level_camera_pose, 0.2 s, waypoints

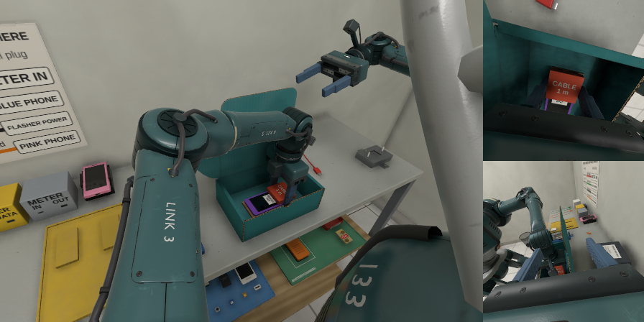R 184 211 579, -84 30 -46, -48 0 88, 84. L 125 465 461, 0 100 1, 47 1 -88, 57. Base. Camera 499, 2 62 78, 100 -4 0
R546553395416530454452500588084 L531616365500600501547501412057 B500500500

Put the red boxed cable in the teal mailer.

L531616365499600502547502412072
